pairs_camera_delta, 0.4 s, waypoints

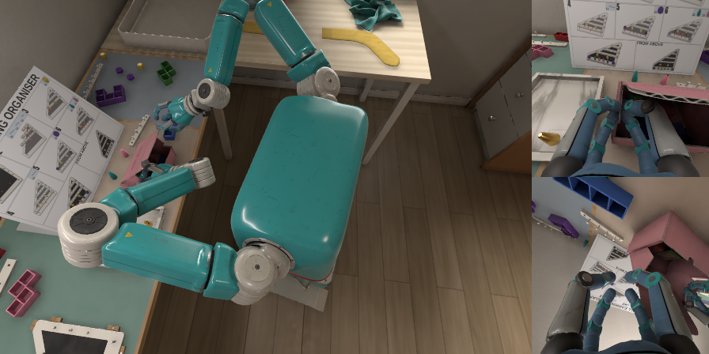R -319 -169 859, -83 26 49, -17 73 -66, 23, tips 0 -18 123, 18 0 123, 0 19 123, -18 0 124. L -364 15 830, -89 12 44, -26 -93 -28, 4, tips 0 9 121, 8 0 120, 0 -9 121, -7 0 120. Base. Camera 1602, 0 -45 -89

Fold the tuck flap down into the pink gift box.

R: position x=-12 y=+9 z=-71 rotation rx=+27.1 ry=-13.1 rz=-22.1 grip=-1 thumb thumb_x=+0 thumb_y=+0 thumb_z=+1 index index_x=+0 index_y=+0 index_z=+0 middle middle_x=+0 middle_y=+0 middle_z=+0 ring ring_x=+0 ring_y=+0 ring_z=+0 | L: position x=+0 y=+1 z=+0 rotation rx=+0.0 ry=+0.0 rz=-0.1 grip=-4 thumb thumb_x=+0 thumb_y=-6 thumb_z=-3 index index_x=-7 index_y=+0 index_z=-4 middle middle_x=+0 middle_y=+10 middle_z=-5 ring ring_x=+6 ring_y=+0 ring_z=-4 | base forward=+0 left=+0 turn_left=+0.0
